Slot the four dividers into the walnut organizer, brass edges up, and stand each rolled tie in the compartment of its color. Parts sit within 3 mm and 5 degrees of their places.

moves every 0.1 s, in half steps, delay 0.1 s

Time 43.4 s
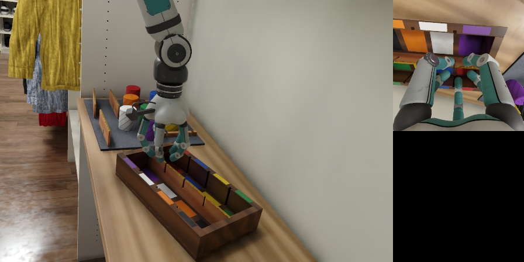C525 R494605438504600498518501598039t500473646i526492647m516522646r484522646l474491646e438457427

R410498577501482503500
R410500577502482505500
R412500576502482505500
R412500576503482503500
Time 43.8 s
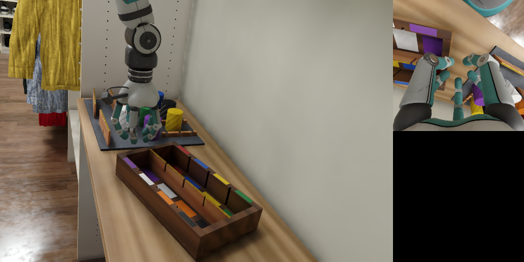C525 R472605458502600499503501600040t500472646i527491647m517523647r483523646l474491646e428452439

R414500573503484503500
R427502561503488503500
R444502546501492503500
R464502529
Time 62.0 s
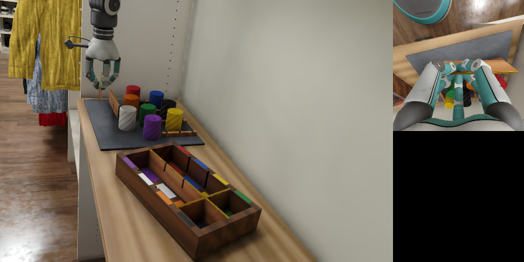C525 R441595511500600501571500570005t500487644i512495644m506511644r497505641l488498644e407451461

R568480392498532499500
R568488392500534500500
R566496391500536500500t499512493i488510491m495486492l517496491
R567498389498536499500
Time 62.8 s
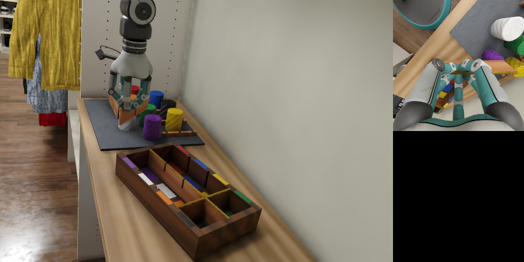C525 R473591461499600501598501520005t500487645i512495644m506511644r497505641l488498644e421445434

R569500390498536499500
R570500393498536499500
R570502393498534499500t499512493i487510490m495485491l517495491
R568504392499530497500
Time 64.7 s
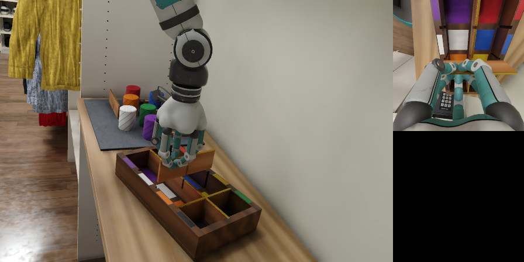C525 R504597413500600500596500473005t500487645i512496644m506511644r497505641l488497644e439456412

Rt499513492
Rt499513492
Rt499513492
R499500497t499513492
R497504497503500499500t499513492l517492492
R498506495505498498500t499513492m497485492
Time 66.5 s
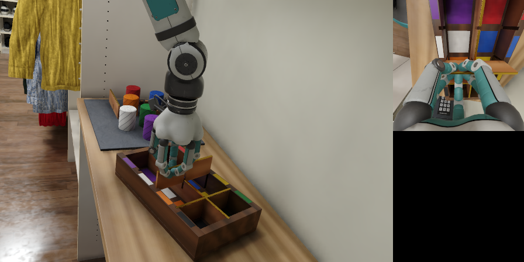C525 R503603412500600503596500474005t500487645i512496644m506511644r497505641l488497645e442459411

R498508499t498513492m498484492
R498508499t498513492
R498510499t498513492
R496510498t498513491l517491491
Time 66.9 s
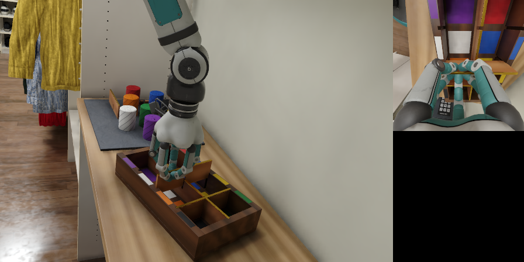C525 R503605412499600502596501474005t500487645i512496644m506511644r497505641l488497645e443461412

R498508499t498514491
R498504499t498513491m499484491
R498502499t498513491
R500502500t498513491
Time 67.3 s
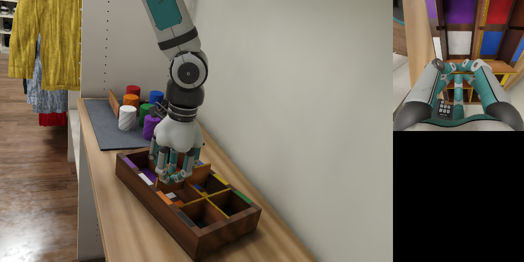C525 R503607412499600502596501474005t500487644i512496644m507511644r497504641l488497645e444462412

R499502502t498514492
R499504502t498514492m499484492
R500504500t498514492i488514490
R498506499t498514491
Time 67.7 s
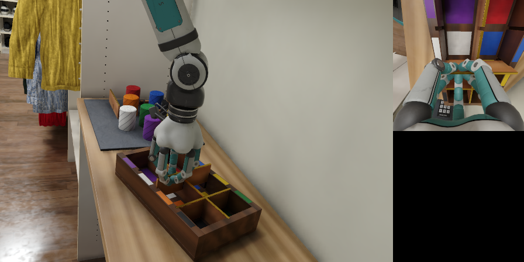C525 R503608413499600502596501474005t500487645i512496644m507511644r497504641l488497645e445463412

R496508498t498514491
R496510498t498514491
R498510499t498514491
R498510499t498514491
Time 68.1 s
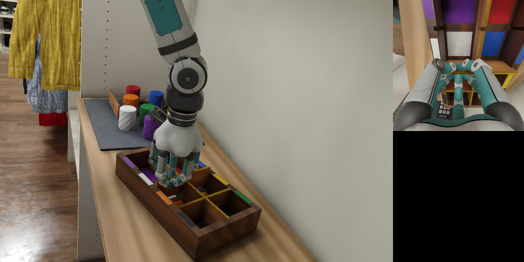C525 R503610413499600502596501474005t500487645i512496644m507511644r497504641l488497645e445464412

R498510499t498514491
R498508499t498514491
R498508499t498514491
R498508499t498514491m500483491
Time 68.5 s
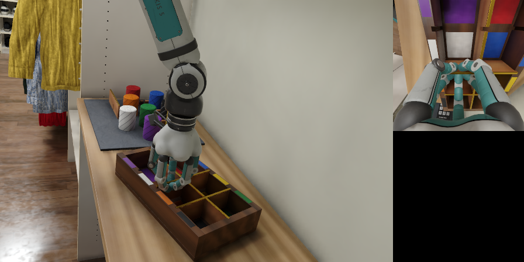C525 R503613413499600502596501474005t500487645i512496644m507511644r497504641l488497645e447465412

Rt498514491
Rt498514491
R498498499t498514491l516491492
R496498498t498514491
Rt498514491
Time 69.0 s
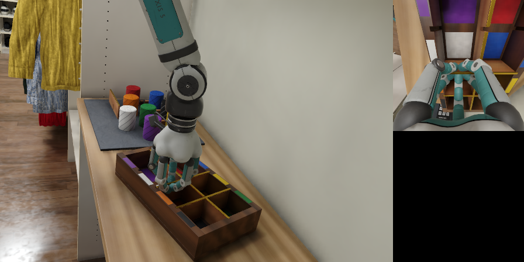C525 R504613413499600501596501474005t500487645i512496644m507511644r497504641l489497645e447466412

Rt498514491
Rt498514491
Rt498514491
Rt499509495i492508494m499490495r503495496l510495495
Rt500502499i499502499m500498499r501499499l502499499
Rt500501500i499500500m500499500r500499500l501500500
Rt500501500i499501500m500499500r500499500l501500500
hold
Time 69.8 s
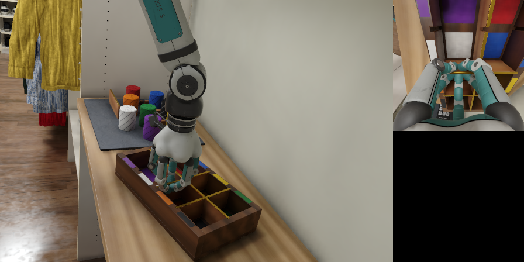C525 R504613413499600502596501473007t500486646i513494645m507512645r497506642l488498645e447466412

R497498497
Rt500500499i501501499m501499499r499500499l499498499
Rt500499498
R499498497t500500498
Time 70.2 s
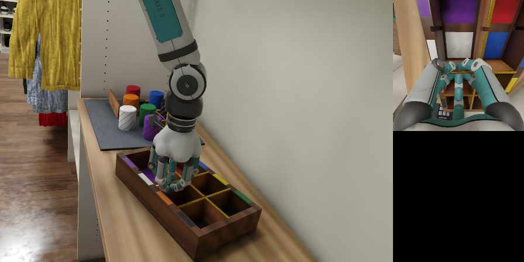C525 R504613413499600502596501473009t500485646i514494645m508513645r497506641l487498645e447465412

R501496498t500497498i504500499m502502499r497503500l496497499
R502492496500502500500t500493500i508499500m505505500r493509503l490494501
R503488499t500491501i510499501m506507501r492511505l488493502
R503488499t500494502i507499502m505505502r493509505
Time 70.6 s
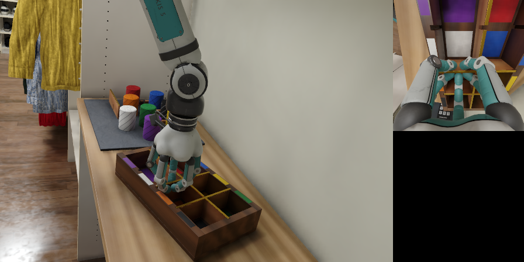C525 R504611412499600501596501473022t500478645i520494644m512517645r491513643l480493645e446465412

Rt500498502i503499502r495506503l493497502
hold
Ri499500501r498502501l496499502
hold
R498494499l497500502
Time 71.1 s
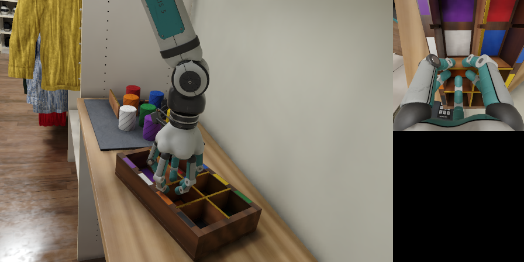C525 R504611412499600501596501473031t500476647i523493646m514519646r487518646l476491646e446465412

R498484499
R496470505500498500500t500497500i503499500m502503500r498503500l495499501
R489458517501492498500t500496500i504498500r497504500l498500500
R478456538502484496500l500500499
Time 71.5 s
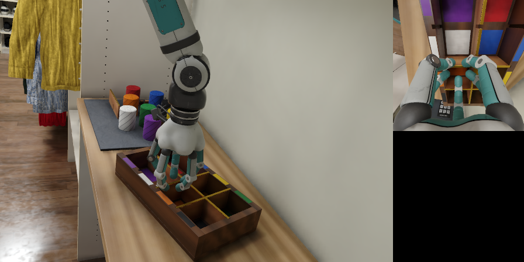C525 R504606413499600501597501474034t500474647i524493647m515521646r486520646l472491647e443460413

R463462569501476492500i502499500
R451472592501470487500
R447480603502462486500
R445486607502458486500
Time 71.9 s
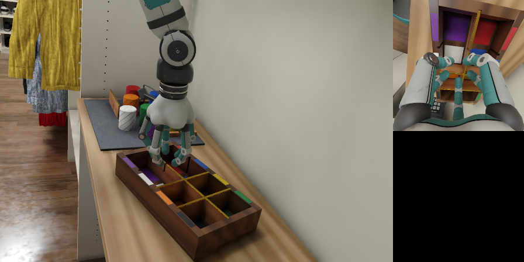C525 R496599430507600503600494493040t500472647i526491647m516522646r484523646l473491647e434452421

R445492607502454486500
R443496606501452487500
R443498606502450490500
R445498607501448492500
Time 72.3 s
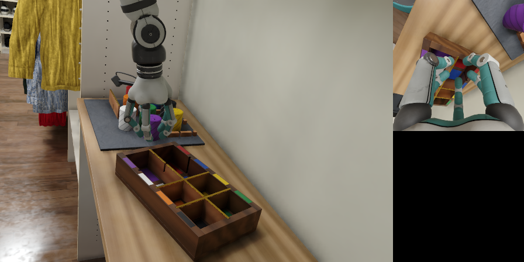C525 R484598454515599507595484528040t500472647i527491647m516522646r484523646l473491647e426448433

R445498607498446495500
R445498607497444497500
R447498608499444497500
R446498605497446497500
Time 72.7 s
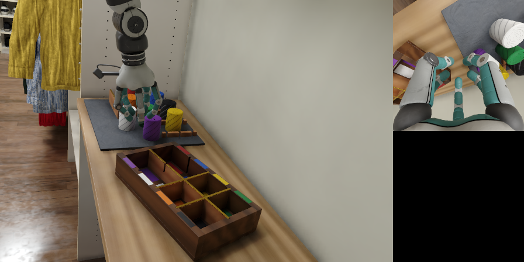C525 R473598478515598511574481564040t500472647i527491647m516522646r484523646l473491647e420448444

R445498607496446498500
R445496607496448500500
R447496608495450502500
R447498608492450503500
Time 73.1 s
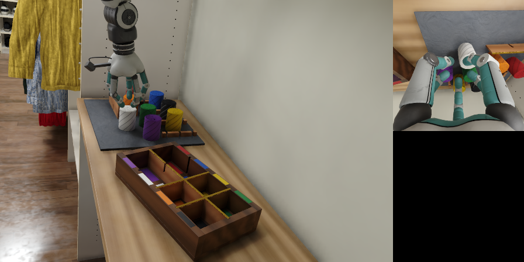C525 R462598499512598513547483586040t500472647i527491647m516522646r484523646l473491647e416450452

R447500608490452504500
R447500608489456506500
R448502606488460508500
R452504597489466506500
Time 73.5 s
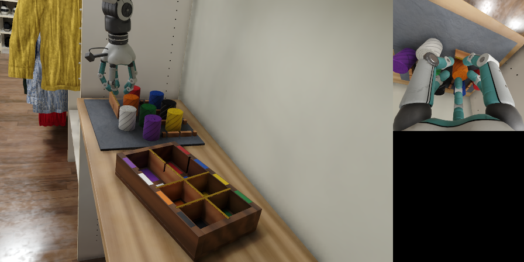C525 R449598526504600506510493599040t500472647i527491647m516522646r484523646l473491647e410459468

R458508580491474505500
R469510559496482505500
R482510534498490504500
R491506516500496500500
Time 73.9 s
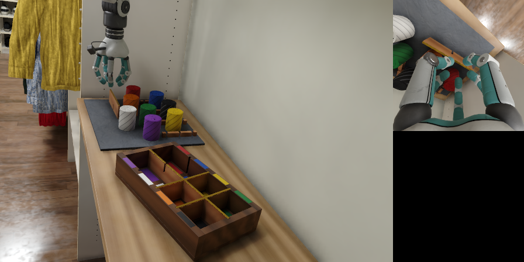C525 R441600542500600500492500600040t500472647i527491647m516522646r484523646l473491647e408467477

R496502505
hold
hold
hold
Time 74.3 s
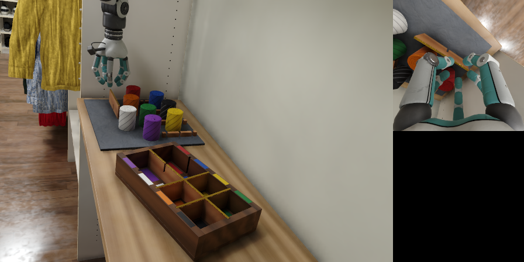C525 R441601544500600500491500600040t500472647i527491647m516522646r484523646l473491647e408468477

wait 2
R500498496
hold
R500496496
hold
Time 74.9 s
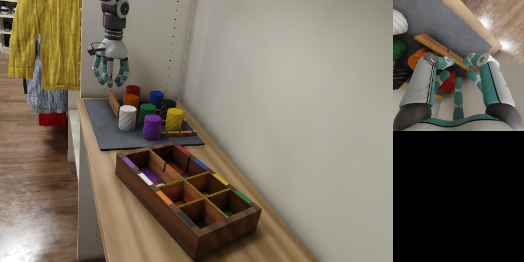C525 R441601543500600500491500600040t500472647i527491647m516522646r484523646l473491647e408467477

hold
R499504497
R498512499
R500524500
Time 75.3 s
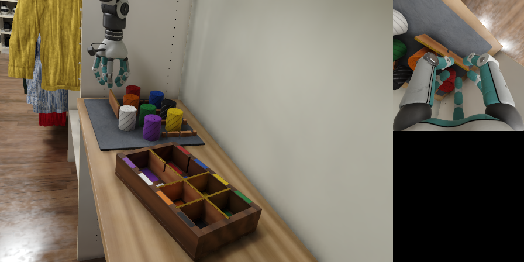C525 R441603543500600500491500600040t500472647i527491647m516522646r484523646l473491647e408468478

R499532497
R499536497
R499536497500500500500
R499526497
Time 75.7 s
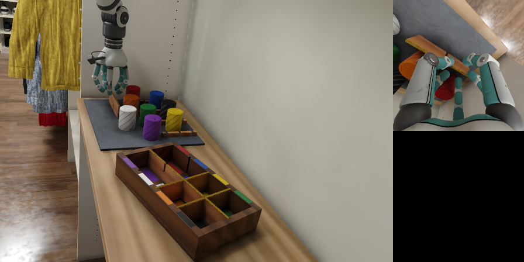C525 R441611544500600500491500600040t500472647i527491647m516522646r484523646l473491647e410473481

R499516497t500502500i498501500m499499500r501499500l501501500
Rt500505500i495502500m497496500r503496500l505502500
R501500498500502500500t500508500i492503500m495493500r505493500l508503500
R501498498500504500500t500510500i490503500m494491500r506491500l510503500
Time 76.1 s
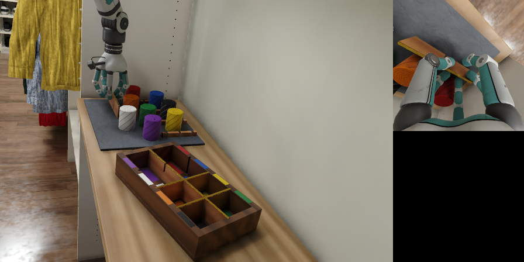C525 R441613544500600500492500600032t500477647i523493647m514519647r486520647l477493647e410475481

R503498499500508500500t500511500i489504500m493491500r507490500l511503500
R504498500500508500500t500507500i496501499m496495500r504494500l507502500
R503498499500508500500t500504497i493502496m496494496r504494496l507502496
R501498498t500508494i487504491m492490491r508489491l513504491
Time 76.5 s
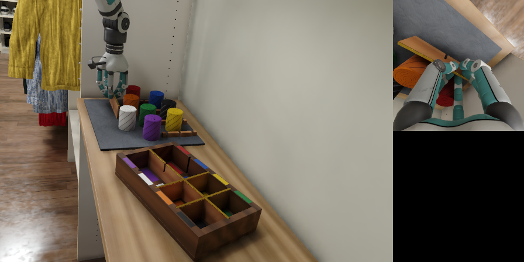C525 R442613544500600500498500600014t500486647i514496646m510511647r490512647l484495647e411476482

Rt500512491i482506488m488485487r512484486l520506486
Rl518505488
Rt500510494r511487489
hold
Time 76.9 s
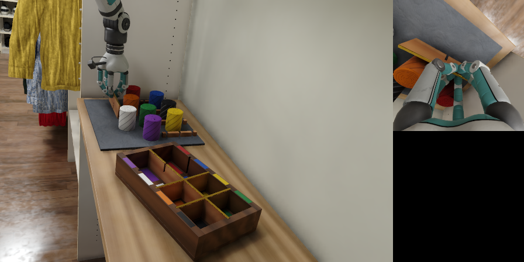C525 R442613544500600500498500600008t500488644i507497642m508508643r492510644l487497644e411476482

hold
hold
R499484497
R499468497
R501444492500504500500
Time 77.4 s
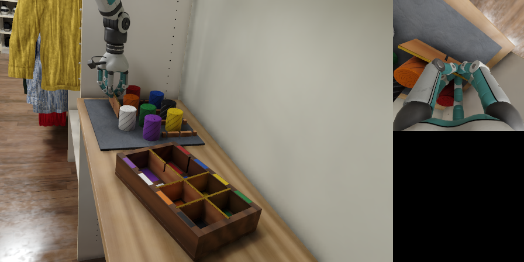C525 R442611544500600500498500600008t500488644i507497642m508508643r492510644l487498644e410474481

R507426483500510500500
R523420460500518500500
R538426434500524500500
R551442413500528500500
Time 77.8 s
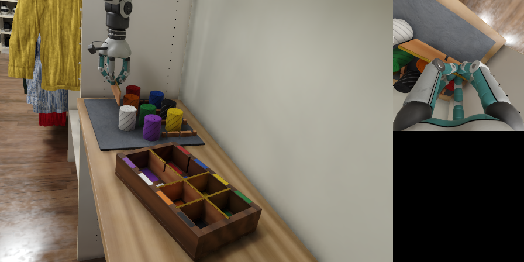C525 R445598540500600500506500600008t500488644i507497642m509508643r492510644l487498644e409465475

R558460401500532500500
R562476396500536500500
R563484394500538500500
R564492392497540501500
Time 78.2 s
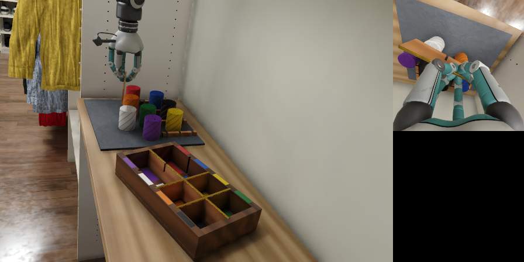C525 R459589517500600501533499594008t500488644i507497642m508508643r492510644l487498644e415453458

R564496392498542499500
R564498392498542499500
R562496391498542499500
R562498391500542500500
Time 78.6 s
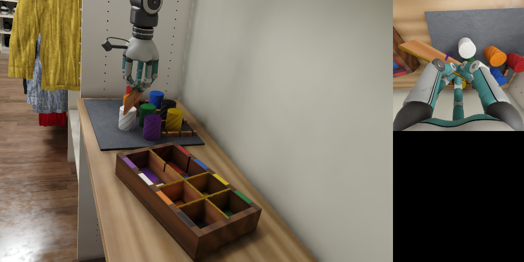C525 R471588497500600500557500582008t500488644i507497642m508508643r492510644l487498644e419451450

R563498394500542500500
R563500394498540499500
R564502392498538499500
R564504392498536499500
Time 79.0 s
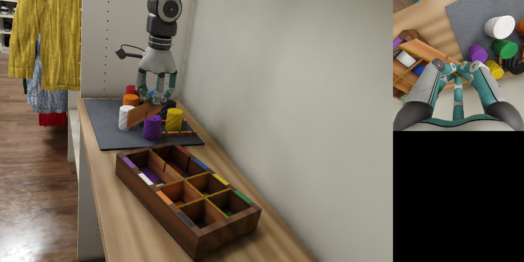C525 R485588473499600501580500560008t500488644i507497642m508508643r492510644l487498644e426450440

R563506394498534499500
R555512404498528499500
R548516416498524499500
R535520436500516500500
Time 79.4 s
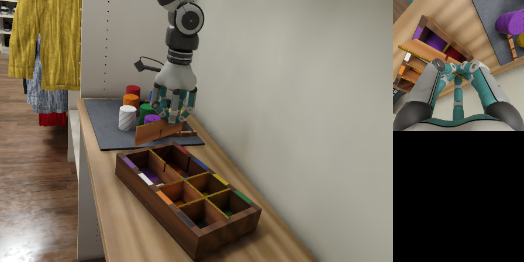C525 R500591449499600500593501536008t500488644i507497642m509508643r492510644l487498644e435454428

R525520456501510498500
R515518474499506497500
R506514485498504499500
R500512494
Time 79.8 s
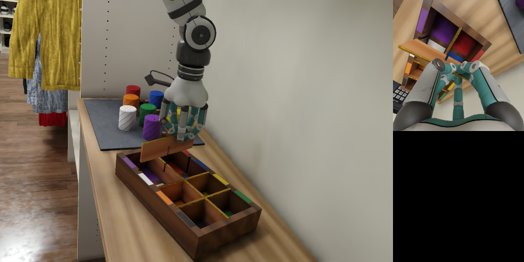C525 R506595440499600500596501529008t500488644i507497642m509508643r492510644l487498644e439457426

R500508496500502500500
hold
hold
R498498499
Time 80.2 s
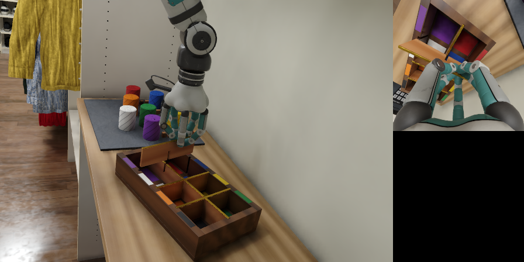C525 R506597440499600500596501528008t500488644i507497642m509508643r492510644l487498644e440458426

hold
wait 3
R498500499498500499500
R498504499496502500500
R497506501493502501500
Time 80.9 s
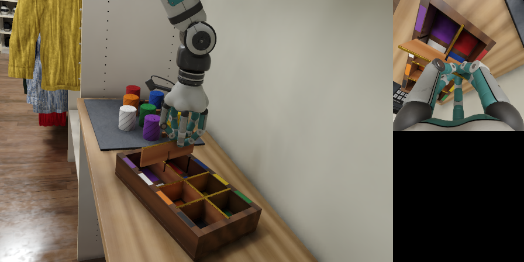C525 R506598440499600498596501527008t500488644i507497642m509508643r492510644l487498644e440459426

R497508501490502503500
R497508501
R496506498497500501500
R499504497
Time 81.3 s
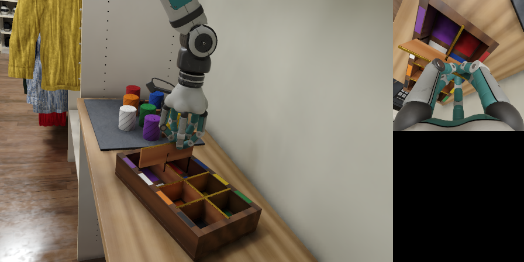C525 R505600440498600494596504526008t500488644i507497642m509508643r492510644l487498644e441460428

R499504497
R500506500
R500506500
R498506499
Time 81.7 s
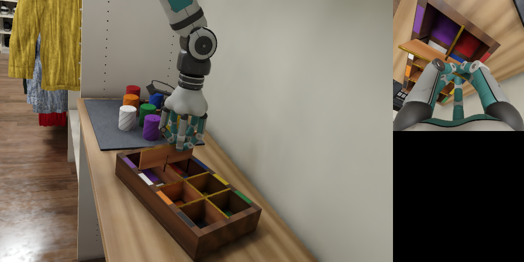C525 R506601441498600494596504526008t500488644i507497642m509508643r492510644l487498644e442462428

R499506497501500498500
R497508497502500496500
R497508497503500497500
R499508497503500497500
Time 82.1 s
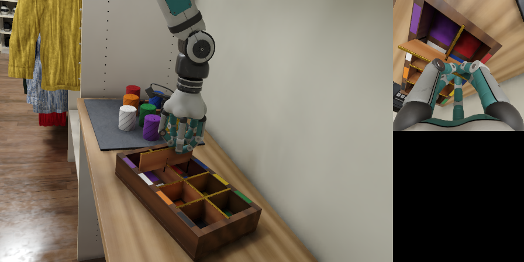C525 R505603440499600495596502526008t500488644i507497642m509508643r492510644l487498644e442462428

R499510497
R498510499
R500510500
R501508498
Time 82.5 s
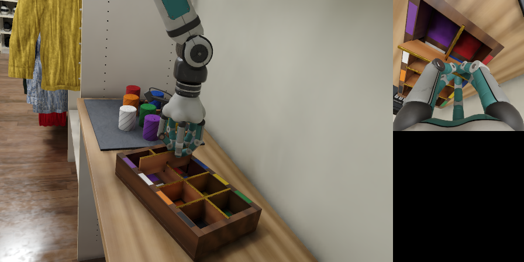C525 R505606440500600495596501526008t500488644i507497642m508507643r492510644l487498644e443463428

R499506497
R499504497
R498502499
R497502497
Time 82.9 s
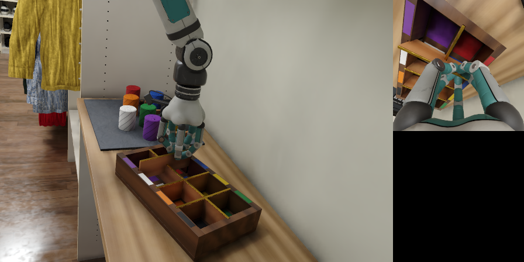C525 R505607440500600495596501526008t500488644i507497642m508507643r492510644l487498644e444464428

hold
R497504497
R496506498
R498508499
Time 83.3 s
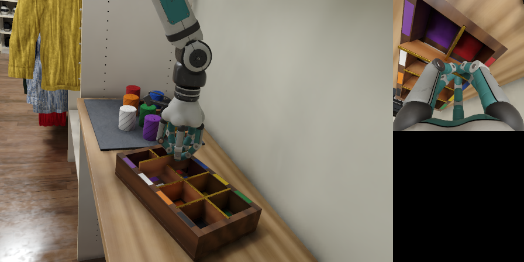C525 R505608440500600495596501526008t500488644i507497642m509507643r492510644l487498644e444465428

R498508499
R499508497
R499510497
R499510497
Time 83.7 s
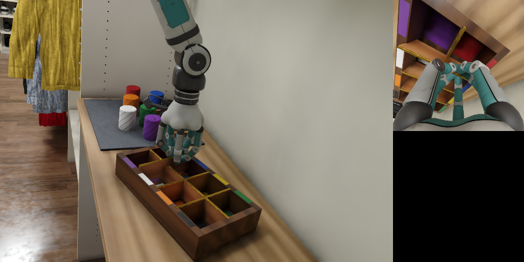C525 R505610440500600495596501526008t500488644i507497642m509507643r492510644l487498644e446466429

R498510499
R500508500
R501508498
R499506497
